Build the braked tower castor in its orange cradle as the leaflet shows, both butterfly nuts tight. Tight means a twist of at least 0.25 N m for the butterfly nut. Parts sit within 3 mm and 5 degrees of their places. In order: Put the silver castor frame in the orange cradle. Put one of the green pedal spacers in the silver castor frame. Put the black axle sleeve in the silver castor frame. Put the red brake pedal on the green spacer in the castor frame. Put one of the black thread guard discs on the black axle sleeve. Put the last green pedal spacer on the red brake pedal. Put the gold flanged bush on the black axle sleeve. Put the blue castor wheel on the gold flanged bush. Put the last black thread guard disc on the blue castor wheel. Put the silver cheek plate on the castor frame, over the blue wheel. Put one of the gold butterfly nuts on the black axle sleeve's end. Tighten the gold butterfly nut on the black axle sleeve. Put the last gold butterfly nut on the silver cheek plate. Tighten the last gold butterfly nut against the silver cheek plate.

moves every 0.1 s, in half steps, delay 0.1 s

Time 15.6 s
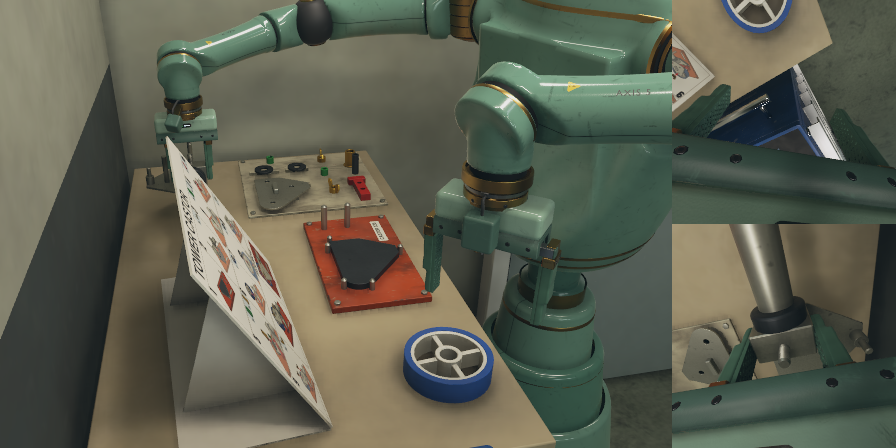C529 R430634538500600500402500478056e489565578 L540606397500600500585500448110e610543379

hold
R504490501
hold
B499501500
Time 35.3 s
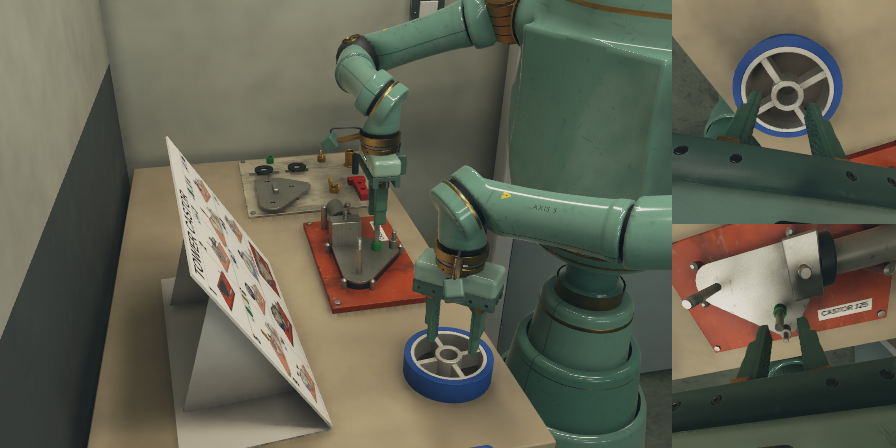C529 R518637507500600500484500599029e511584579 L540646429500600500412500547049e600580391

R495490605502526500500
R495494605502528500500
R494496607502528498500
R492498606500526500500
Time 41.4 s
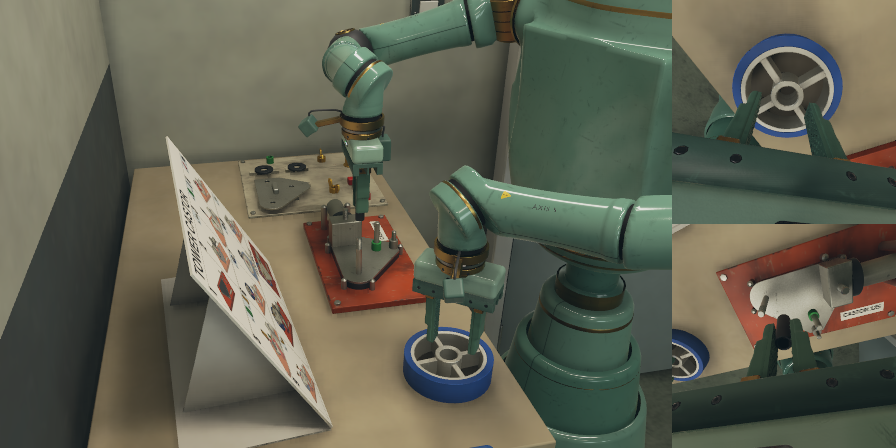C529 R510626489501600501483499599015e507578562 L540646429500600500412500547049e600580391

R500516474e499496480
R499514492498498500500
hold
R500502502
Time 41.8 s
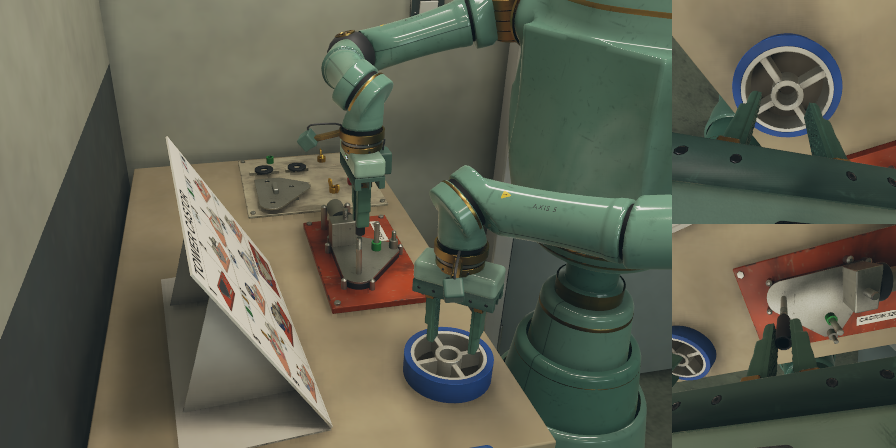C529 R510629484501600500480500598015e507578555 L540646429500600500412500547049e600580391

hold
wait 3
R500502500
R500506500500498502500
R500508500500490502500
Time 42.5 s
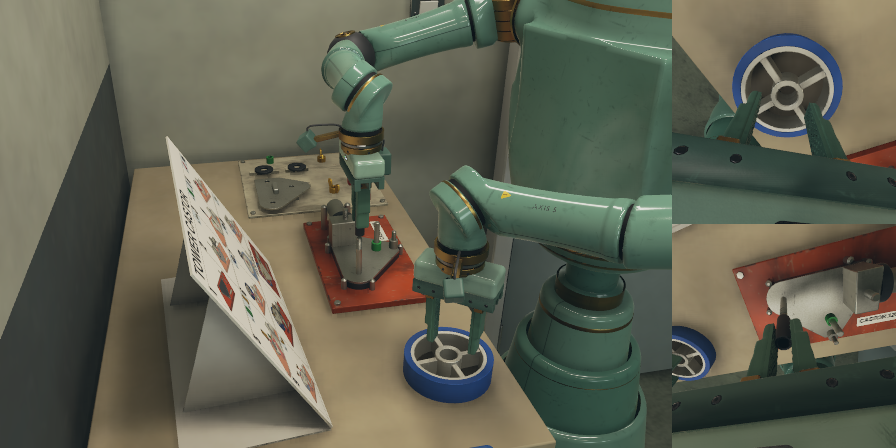C529 R510629484501600500480500598015e507578556 L540646429500600500412500547049e600580391

R502508502500482500500
R500510502500478500500
R500510500500478500500
R502506500500486500500
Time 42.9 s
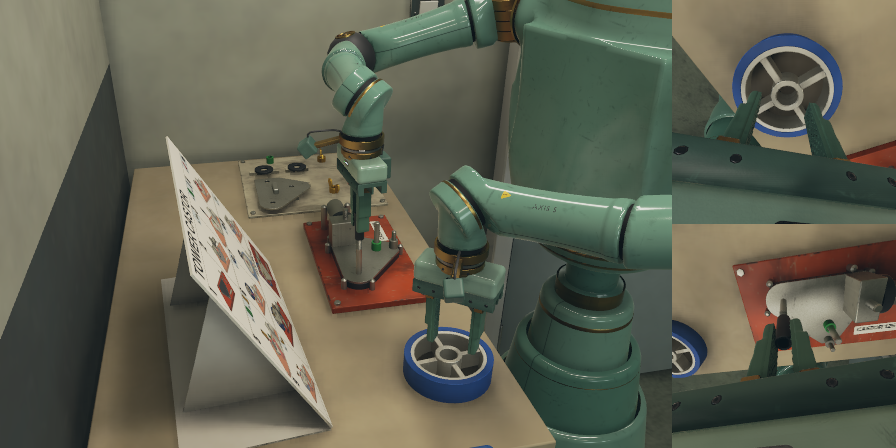C529 R510631484500600500469500595015e507578556 L540646429500600500412500547049e600580391

hold
hold
hold
R500514500
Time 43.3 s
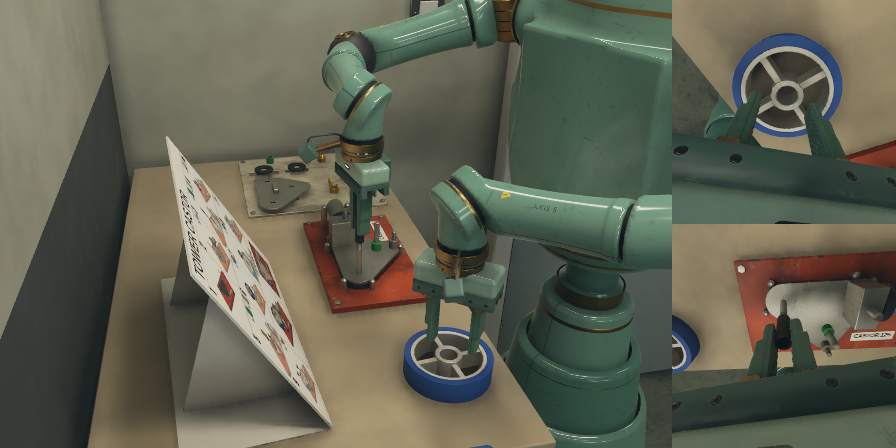C529 R510632484500600500463500593015e507578556 L540646429500600500412500547049e600580391

R500528500
R500536500
R500536500
R502538500
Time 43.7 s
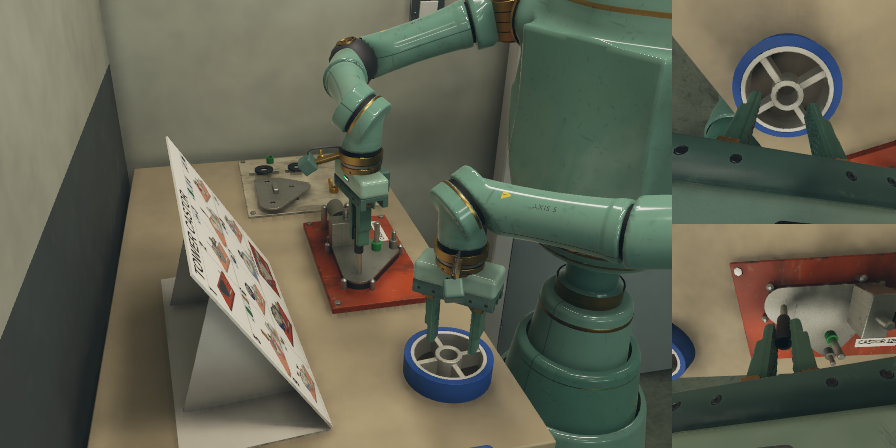C529 R510639484501600500463500593015e508582556 L540646429500600500412500547049e600580391

R502538500
R500534500
R500526500
R502518500
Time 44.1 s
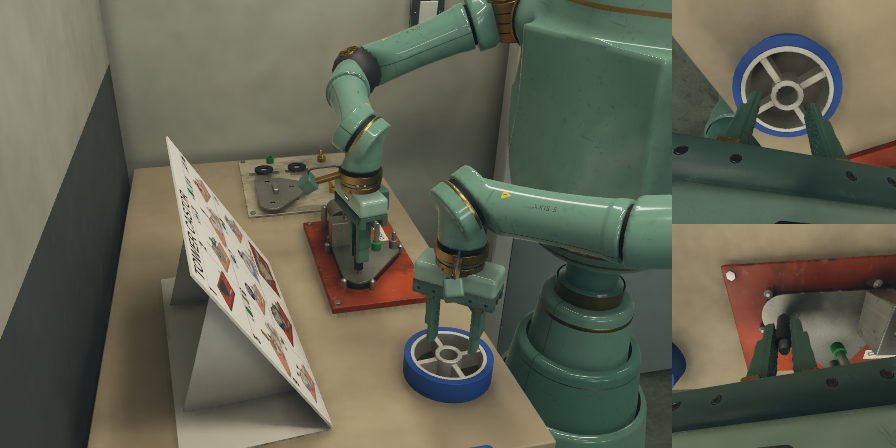C529 R510646484501600500463500593015e509585556 L540646429500600500412500547049e600580391

R500510500
R500504500
hold
hold
R500502500500500500515
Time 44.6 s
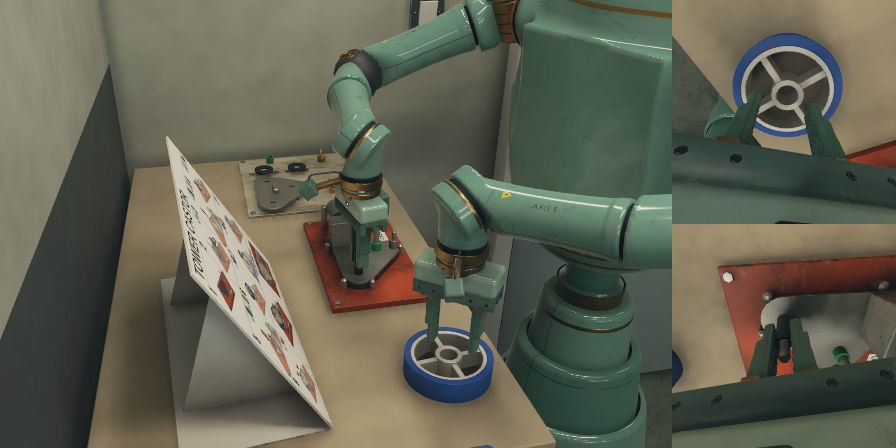C529 R510648484500600500463500593015e510586555 L540646429500600500412500547049e600580391

R500502500500500500512
hold
hold
R502488502
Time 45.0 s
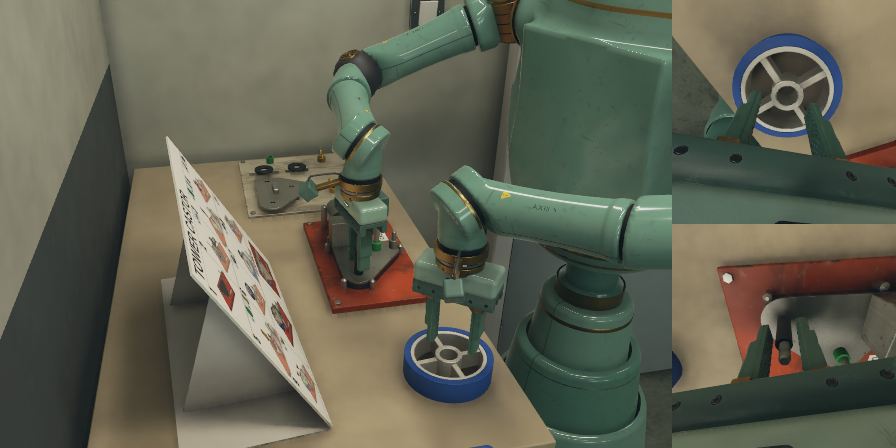C529 R510648484500600500463500593027e510587555 L540646429500600500412500547049e600580391

R502470502
R501446504500498500500
R503428509500492500500
R501428529500482500500
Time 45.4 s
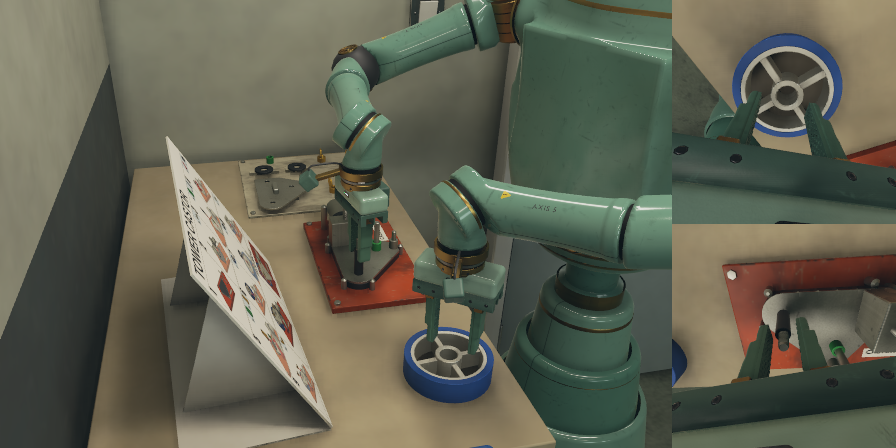C529 R510642484500600500463500593027e509583556 L540646429500600500412500547049e600580391

R503444557500472500500
R505460582500466500500
R505474592500464498500
R507484594502464498500
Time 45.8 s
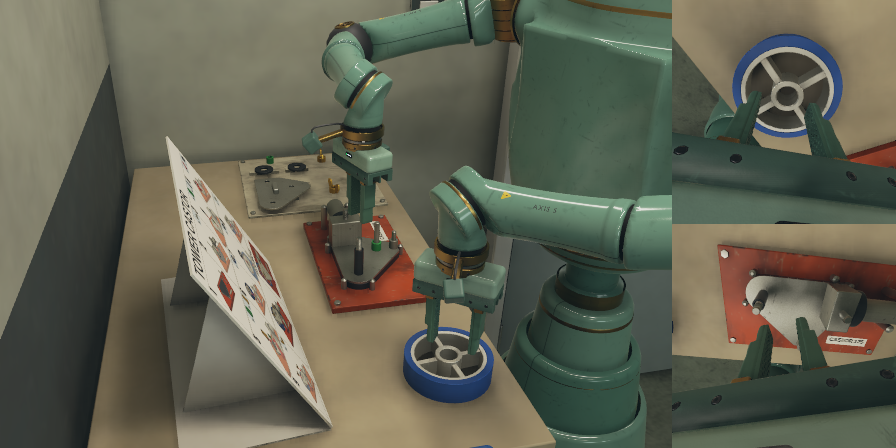C529 R510630495500600499446500584027e506575567 L540646429500600500412500547049e600580391

R506488596502462500500
R506492596502462500500
R506496598502462498500
R504500596502464498500
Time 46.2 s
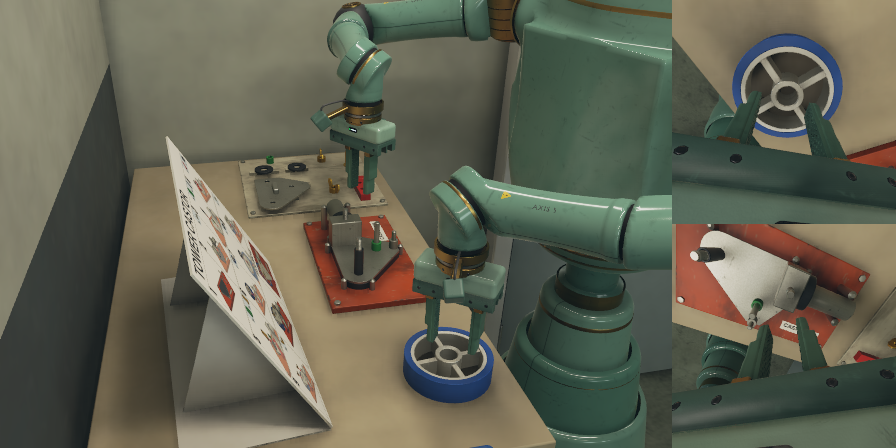C529 R511627515500600500425500567027e510569587 L540646429500600500412500547049e600580391

R504504596500464498500
R506506596500464500500
R506508596502464500500
R507510594502464498500
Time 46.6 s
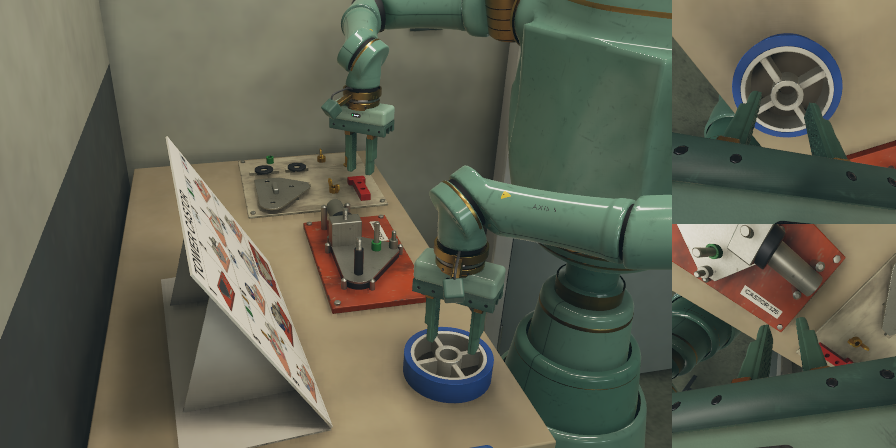C529 R512627535500600499410500544027e521565607 L540646429500600500412500547049e600580391

R505514594502464498500
R505520594500464500500
R505528592500462500500
R504536588500464500500
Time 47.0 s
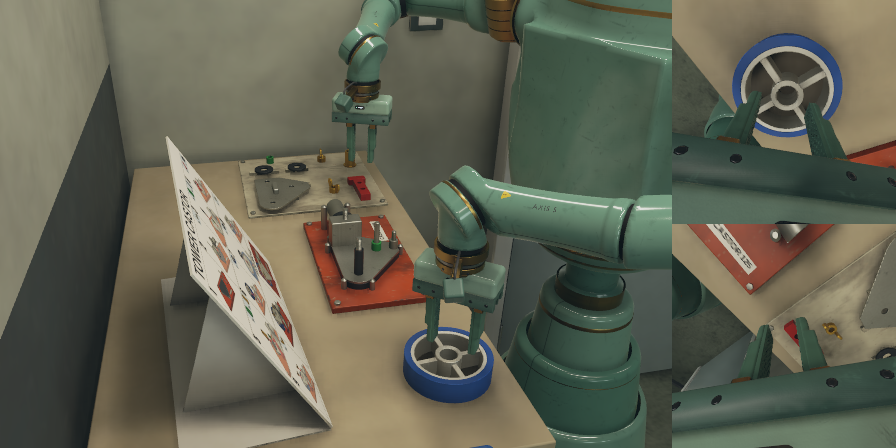C529 R513630555500600500402500519027e536560622 L540646429500600500412500547049e600580391

R505546580502464500500
R504552563502466500500
R503556545502472500500
R502552525500478500500
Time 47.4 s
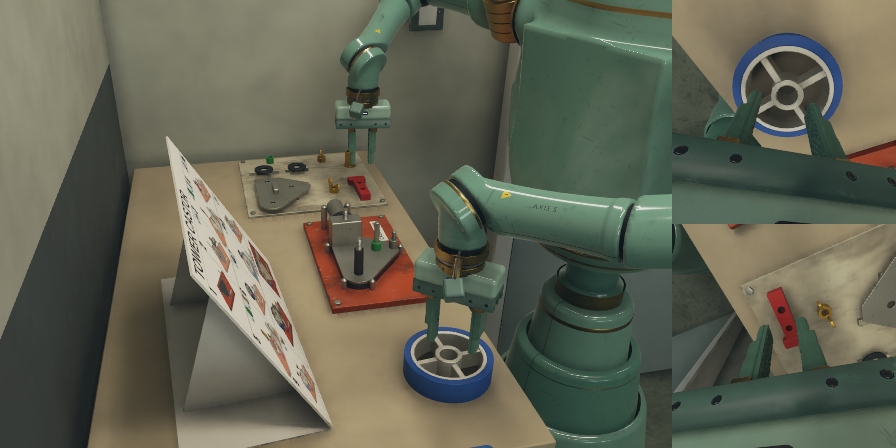C529 R514640572500600500400500492027e547556629 L540646429500600500412500547049e600580391

R500542510500484500500
R500526502500492500500
R500510500
hold
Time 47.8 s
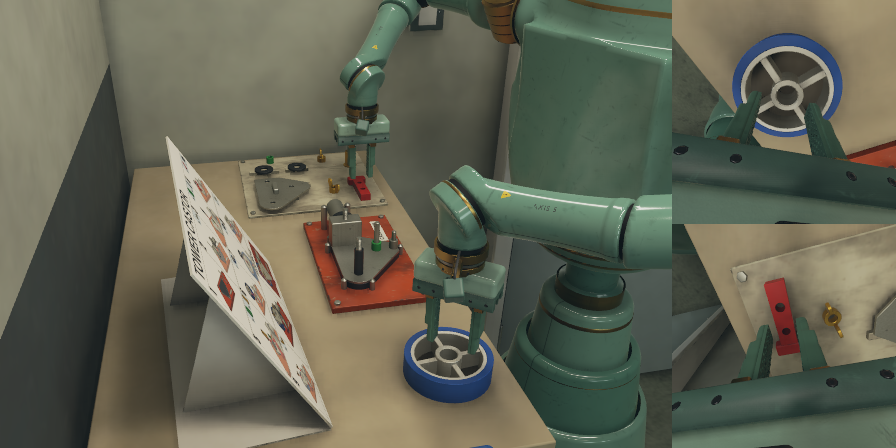C529 R514649576501600500402501480027e545557628 L540646429500600500412500547049e600580391

hold
R502520502500500500509
R502538502
R502540500
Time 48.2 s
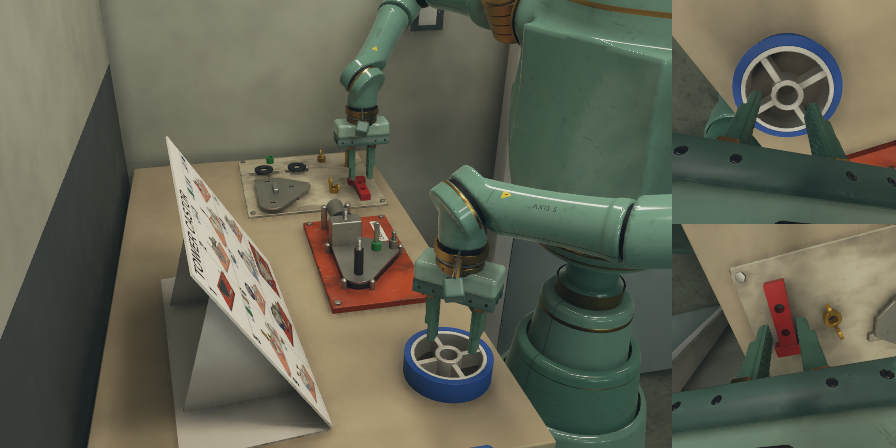C529 R514651576501600500402501480036e545557628 L540646429500600500412500547049e600580391

R502530500
R502516500
hold
hold
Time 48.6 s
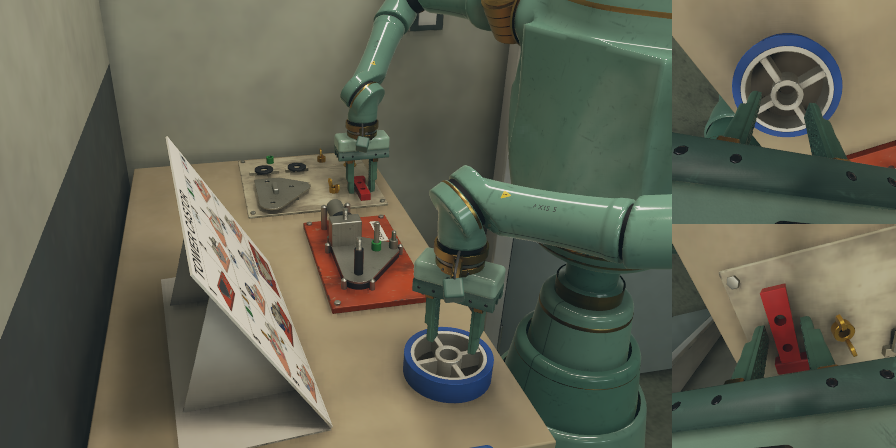C529 R514658576501600500402501480036e542560626 L540646429500600500412500547049e600580391

R500500500500500500464
hold
hold
hold
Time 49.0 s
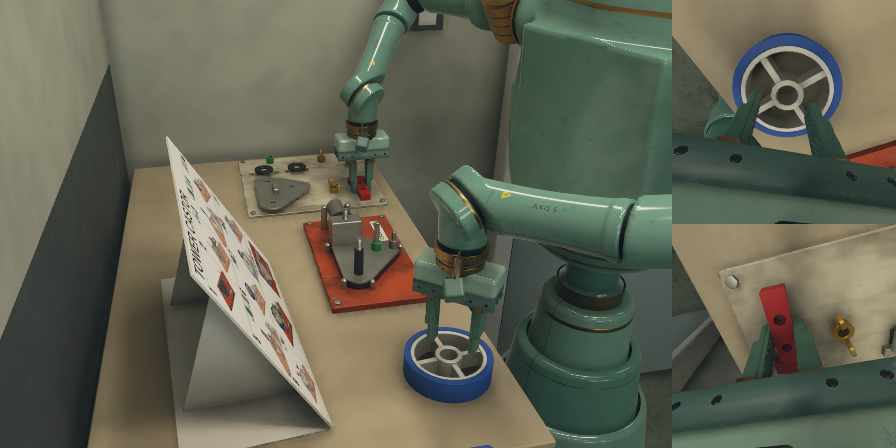C529 R514658576501600500402501480021e542560626 L540646429500600500412500547049e600580391

R502496500
R502484500500504500500
R500468498500508500500
R501456494500516500500
R504450488500524500500
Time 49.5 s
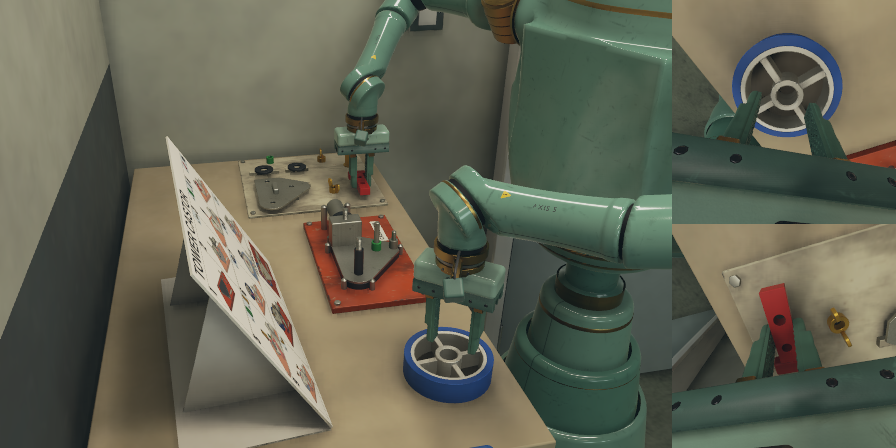C529 R514653576501600500401501484021e543558627 L540646429500600500412500547049e600580391

R504448476502532500500
R504450462502536500500
R506458452500536500500
R507464446498536500500
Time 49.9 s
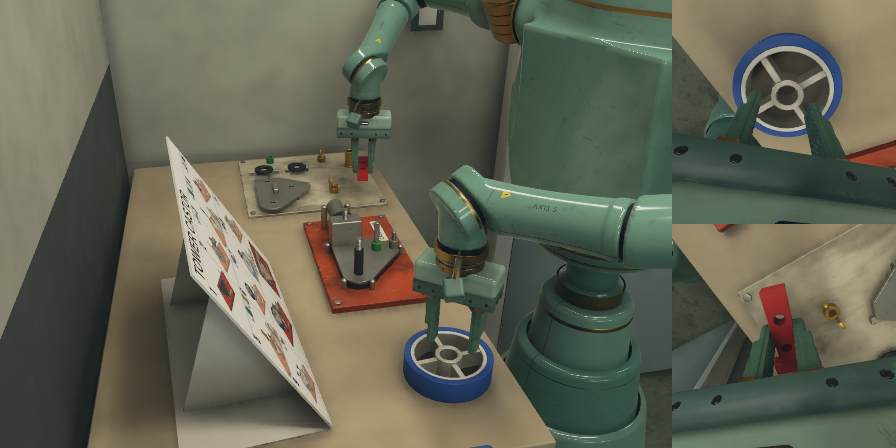C529 R515643570500600501400500508021e544557628 L540646429500600500412500547049e600580391

R507472444500534500500
R508478440500534500500
R509482437500536500500
R509484437500536500500
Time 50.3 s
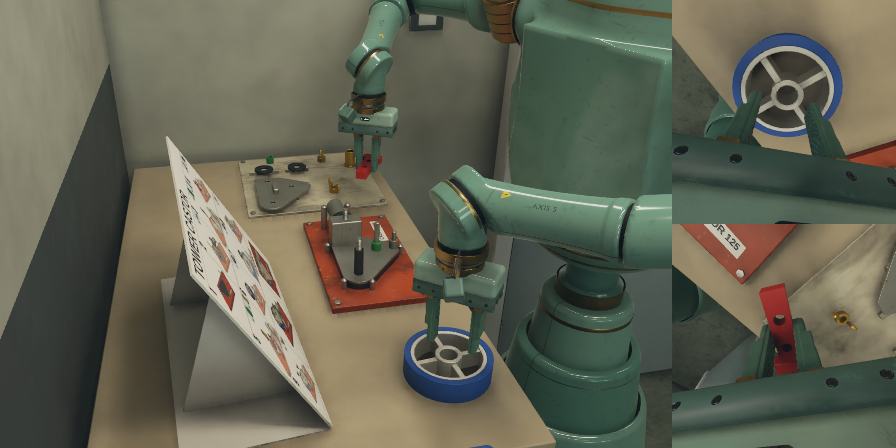C529 R516637558500600501406500533021e538560624 L540646429500600500412500547049e600580391

R509486437500536500500
R509490437498536500500e453516456
R509492437498536500500
R507492436500534500500
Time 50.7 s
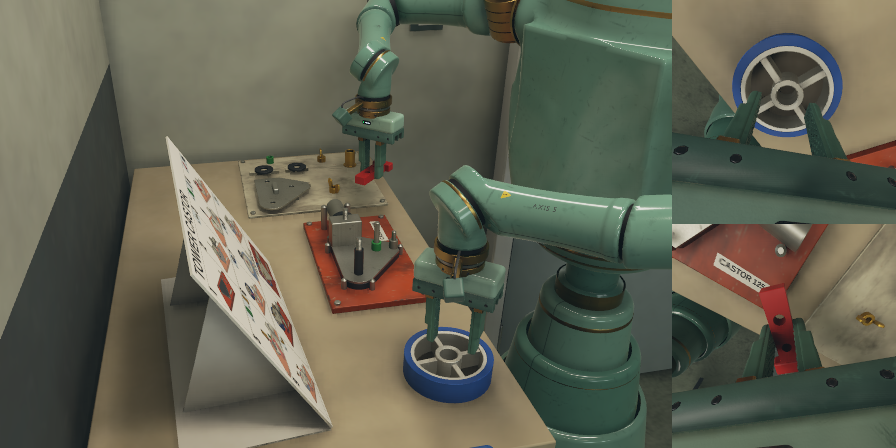C529 R518635544501600500418500557021e528565615 L540646429500600500412500547049e600580391

R509494437500534500500
R509496437500536500500
R509498437500536500500
R509498435498536502500
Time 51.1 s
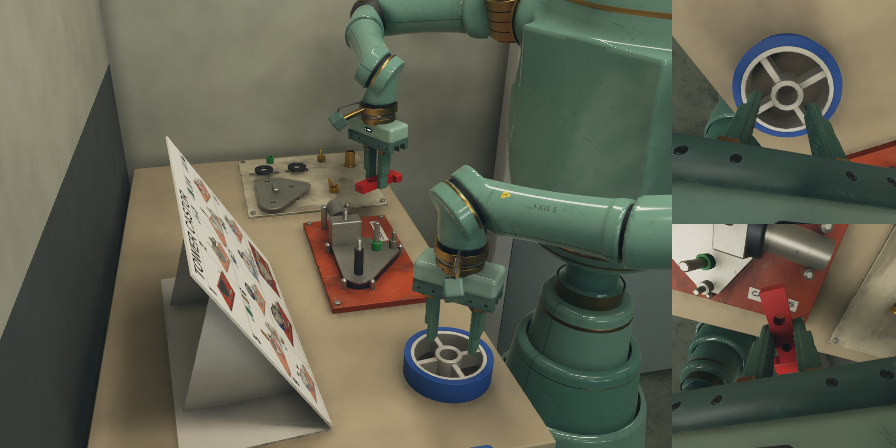C529 R520634530501600501436500577021e518569603 L540646429500600500412500547049e600580391

R509498437498536502500
R509500437500536500500
R509502437500534500500
R508502439500532500500
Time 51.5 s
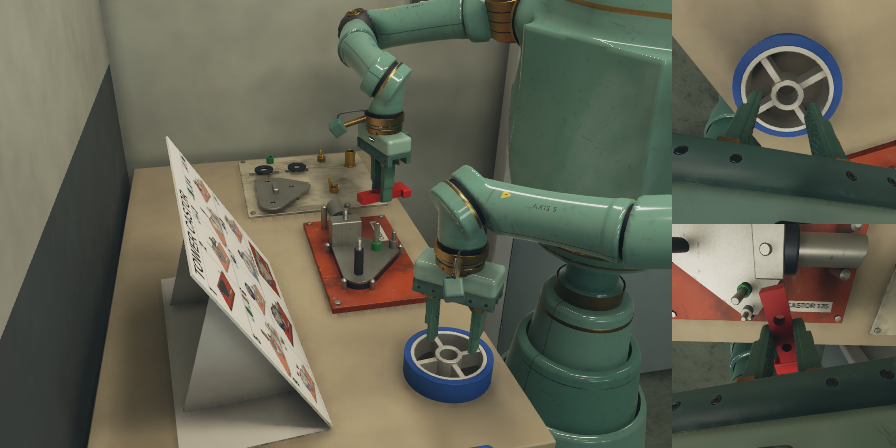C529 R521634517501600501458500591021e512574589 L540646429500600500412500547049e600580391

R507504446498530500500
R507506459498524500500
R505510472500516500500
R502514486500508500500
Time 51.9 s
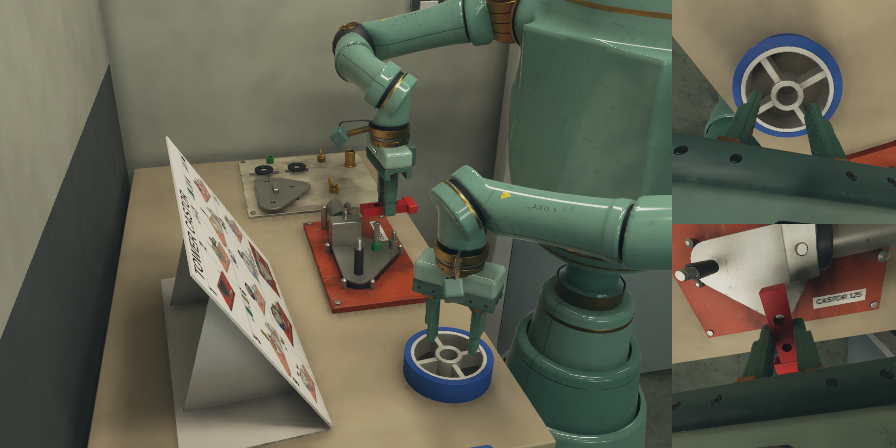C529 R523636506501600500478500598021e509579576 L540646429500600500412500547049e600580391

R501512496
R502506500
R502502500500500502500
hold
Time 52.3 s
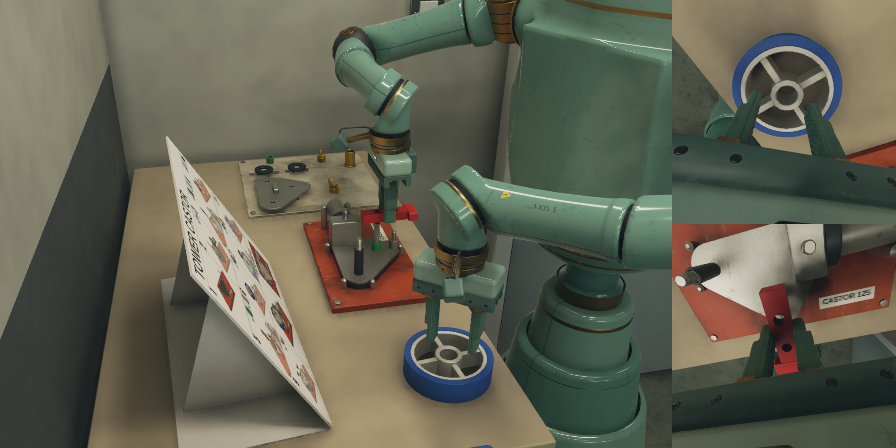C529 R523638505501600500480500598021e509580576 L540646429500600500412500547049e600580391

hold
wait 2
R500502500
R500504500
R500508500
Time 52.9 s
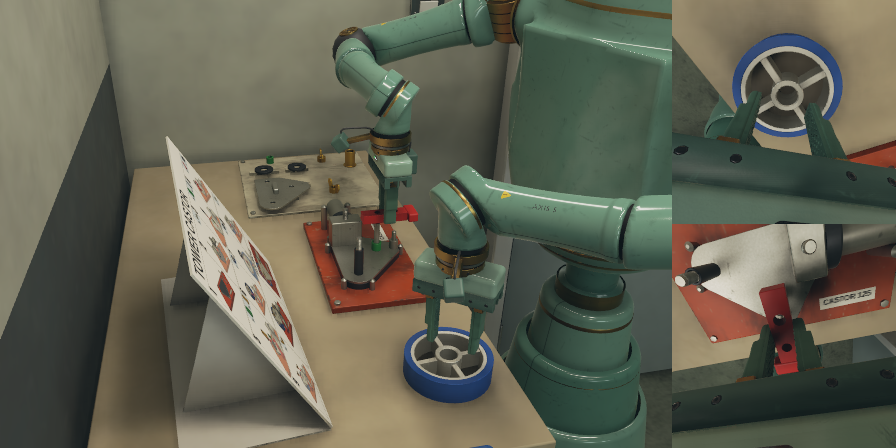C529 R523638505501600500480500598021e509581576 L540646429500600500412500547049e600580391

R502510500
R502512500
hold
hold
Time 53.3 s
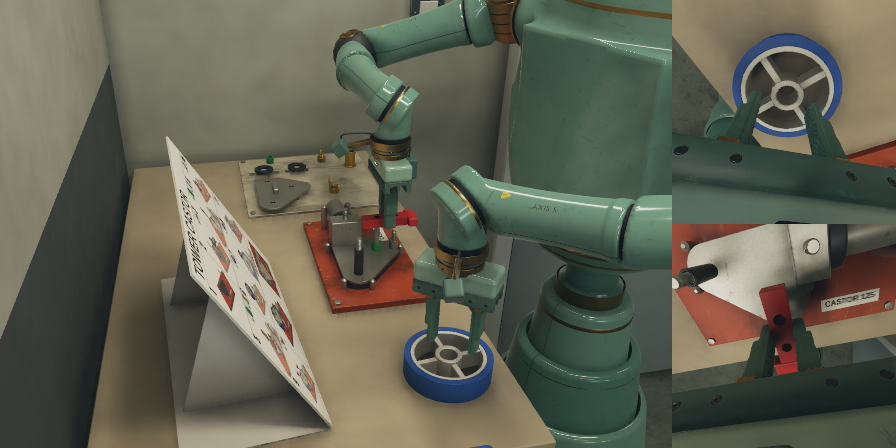C529 R523640505501600500480500598021e510582576 L540646429500600500412500547049e600580391

hold
R500510502
R500522500
R500520500
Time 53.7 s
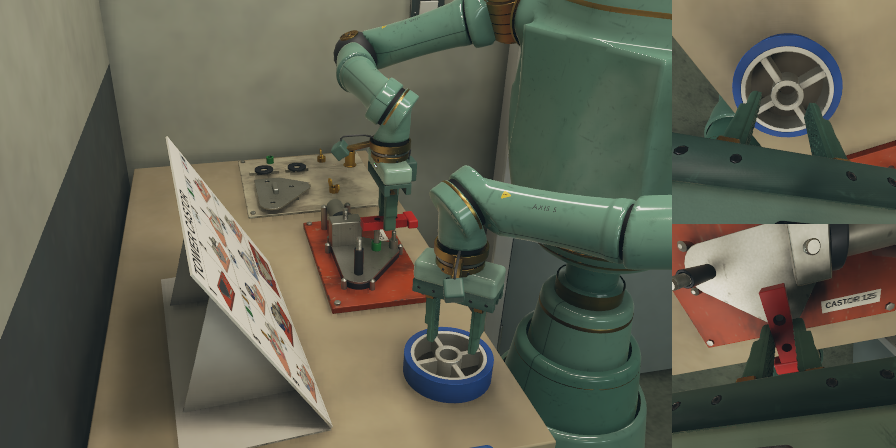C529 R523642505501600500480500598021e510582576 L540646429500600500412500547049e600580391

R500514500
R502510500
R502510500
R500512500
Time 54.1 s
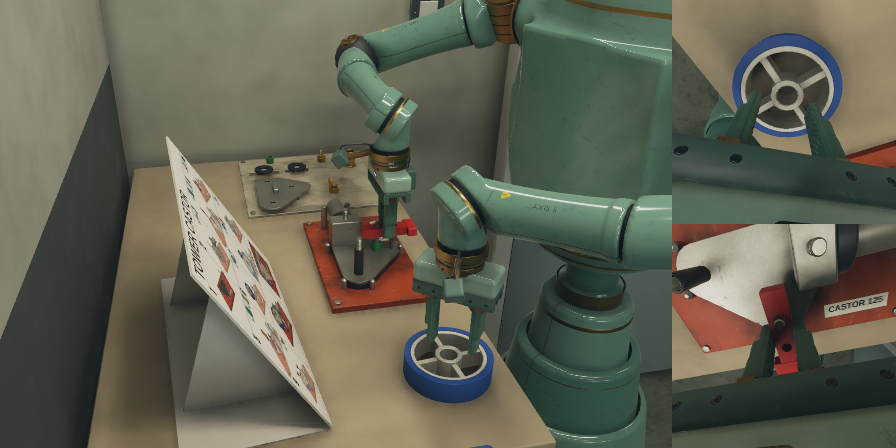C529 R523645505501600500480500598021e511584576 L540646429500600500412500547049e600580391

R500516500
R502514500
R502510500
hold
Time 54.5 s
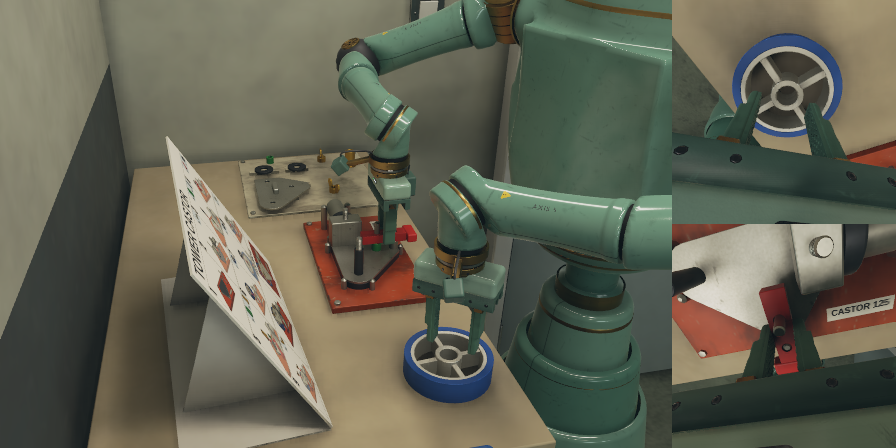C529 R523648505501600500480500598021e511586576 L540646429500600500412500547049e600580391

hold
R500500500500500500514
R500500500500500500512
hold
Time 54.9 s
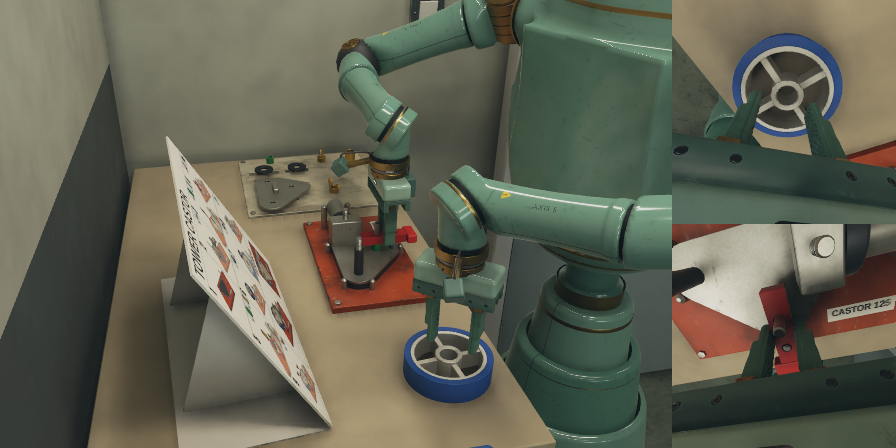C529 R523649505501600500480500598034e511586575 L540646429500600500412500547049e600580391

hold
R502496502
R502480502
R500460502
R496440510500502500500
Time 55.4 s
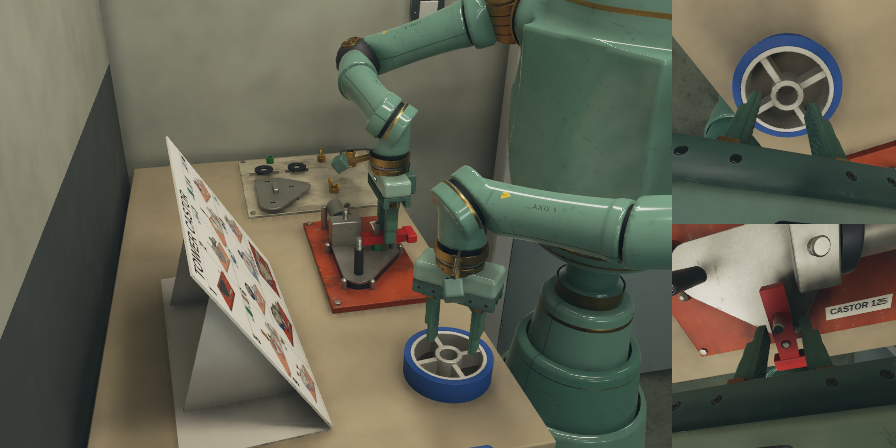C529 R523646505501600500480500598033e511585576 L540646429500600500412500547049e600580391

R490434525500504500500
R477452555500508500500
R464474583500512500500
R458488596500514500500
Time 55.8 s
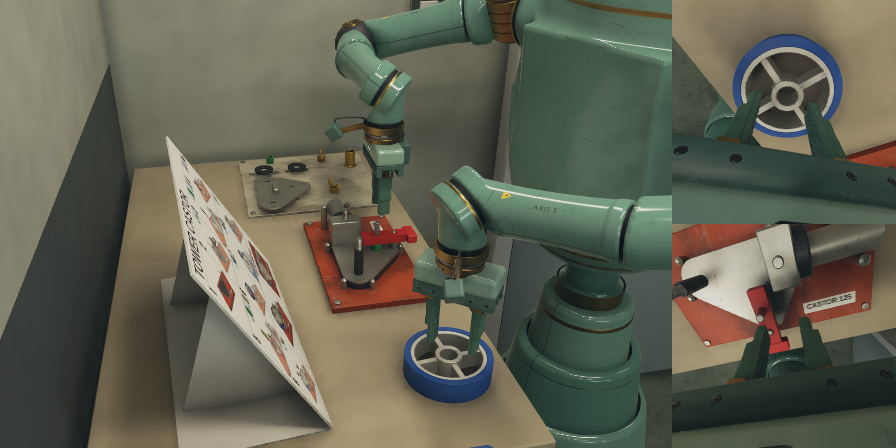C529 R519635513500600500484500599033e510578582 L540646429500600500412500547049e600580391

R457494598500514498500
R458496596502514498500
R456498596502514500500
R456500596502514500500
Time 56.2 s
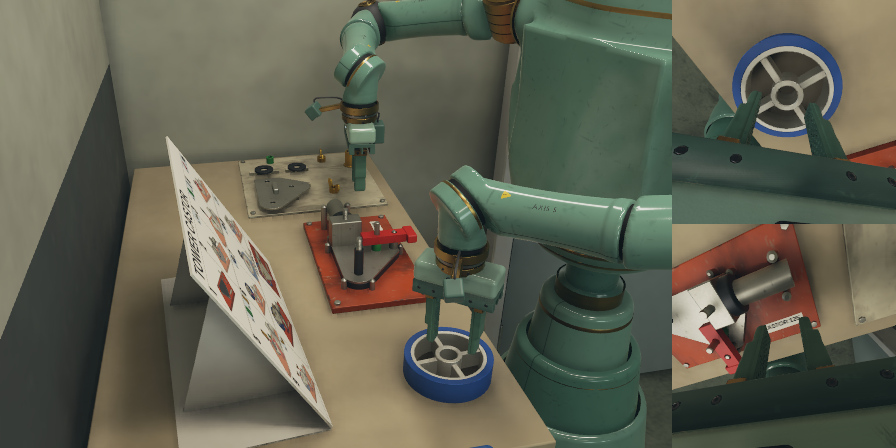C529 R509633533501600500494500600033e519572602 L540646429500600500412500547049e600580391

R457500598500514500500
R456500596500514500500
R458502594502514500500
R458504596502514500500
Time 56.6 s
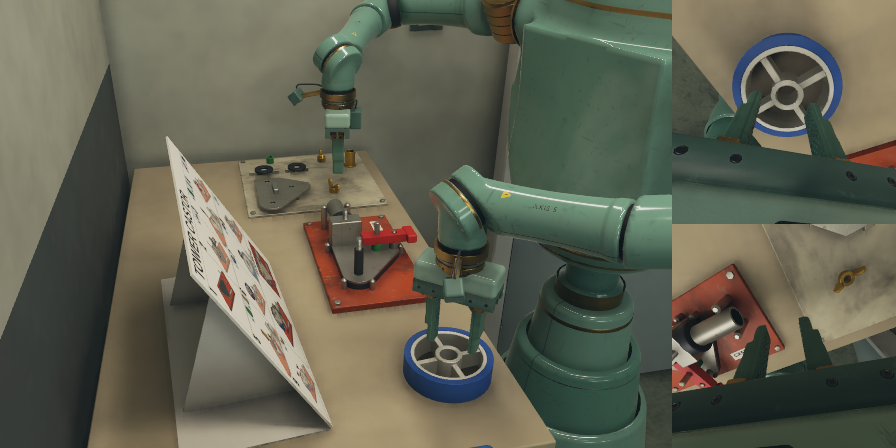C529 R500634554501600500505500600033e529565616 L540646429500600500412500547049e600580391

R457506598500514502500
R458506596500514502500
R458508594502514500500
R456512594502514500500
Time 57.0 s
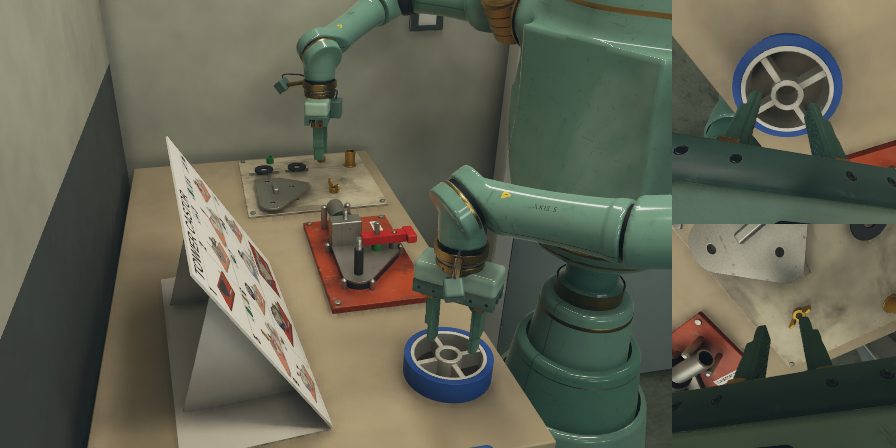C529 R491635574500600500515500599033e538559624 L540646429500600500412500547049e600580391

R456516594500514500500
R460522593500512500500
R461530587502512502500
R467538574502512502500
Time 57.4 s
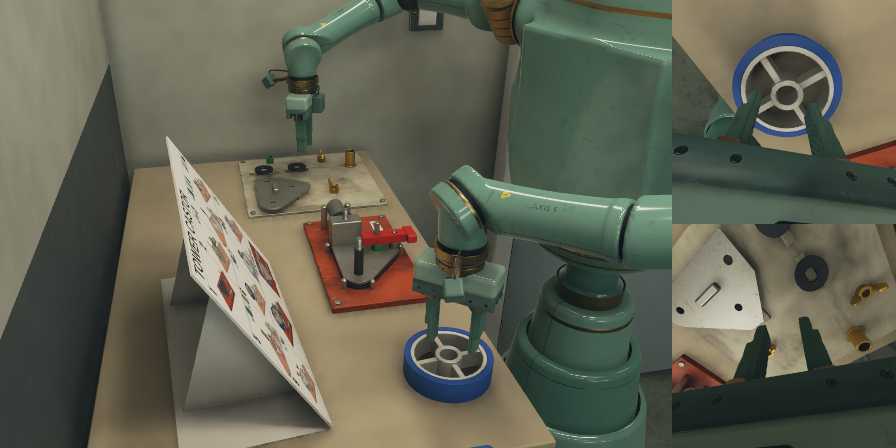C529 R481639594501600500524500597033e540558625 L540646429500600500412500547049e600580391

R475544555502510500500
R487542530502508500500
R494534511
R500520502500502502500
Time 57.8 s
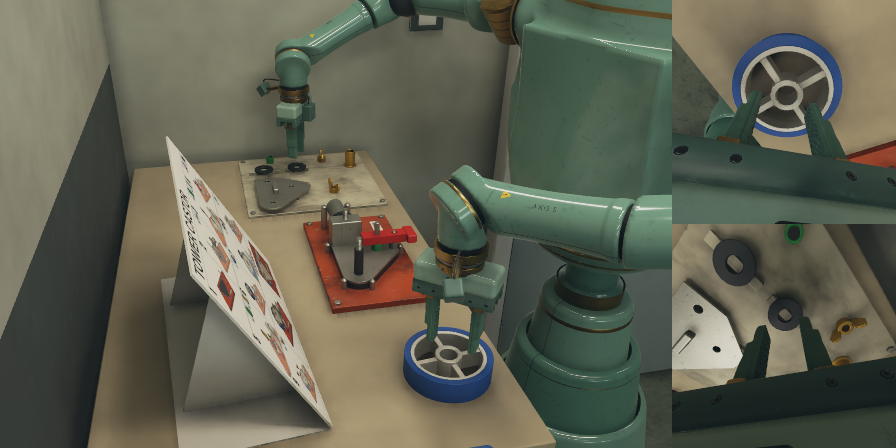C529 R477648604501600501531499595033e538561624 L540646429500600500412500547049e600580391

hold
hold
hold
R500516500500500500523
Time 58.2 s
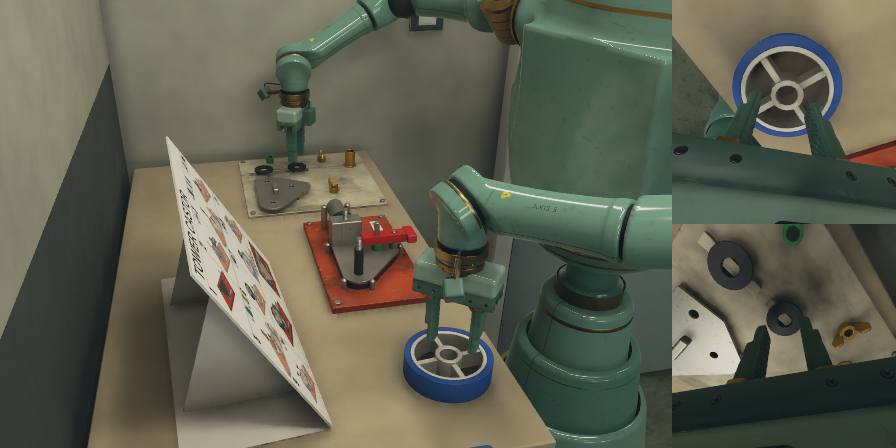C529 R477650605500600501532500595033e538561623 L540646429500600500412500547049e600580391

R502530500
R502532500
R502522500
R500512500
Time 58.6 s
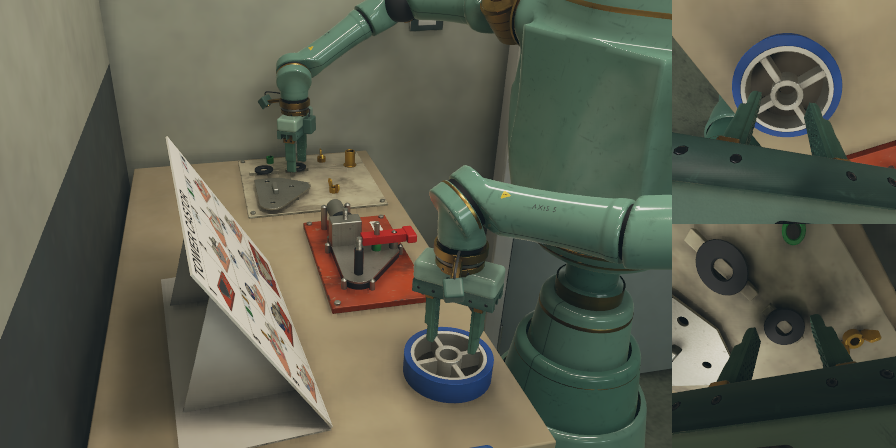C529 R477655605500600500532499595056e536563622 L540646429500600500412500547049e600580391

hold
hold
R502498500
R502498500500500500460
R502498500500500500460
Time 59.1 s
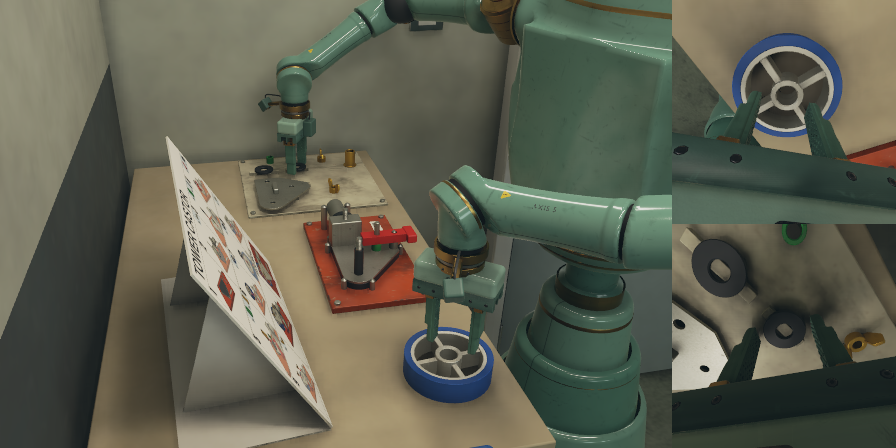C529 R477656605500600500532500595056e536564622 L540646429500600500412500547049e600580391

R500500500500500500460
R500500500500500500490
R500496500500500500490
R500480498500500500490
R503460496
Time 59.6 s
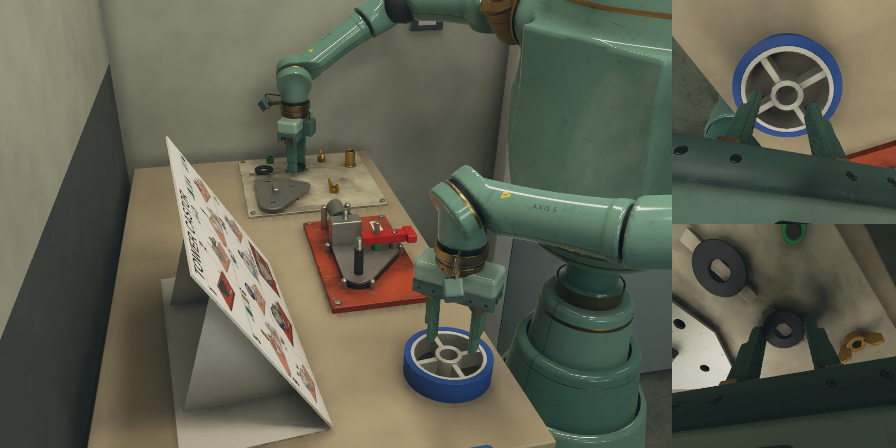C529 R477655605500600501532499595042e536563622 L540646429500600500412500547049e600580391

R507440481500498500500
R513430460500494500500
R519436434500494498500
R524448417500494498500
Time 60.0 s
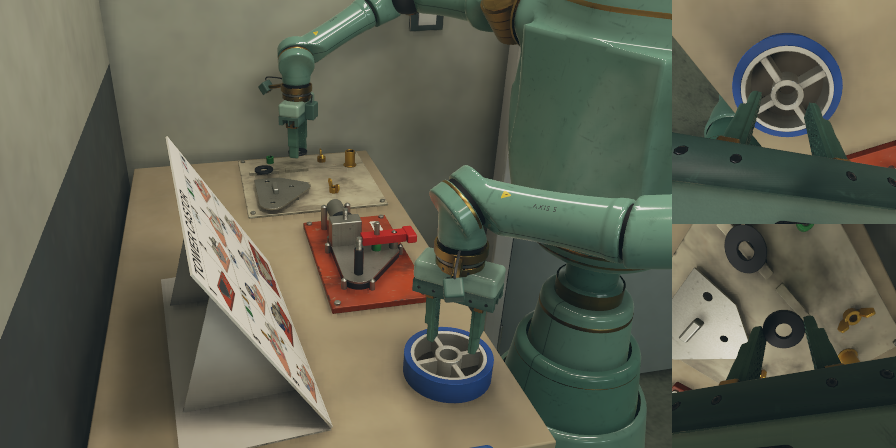C529 R478643599500600501529499596042e539560624 L540646429500600500412500547049e600580391

R526462407500494500500
R526470403498494500500
R527476401498494498500
R527480399500494498500e465514476
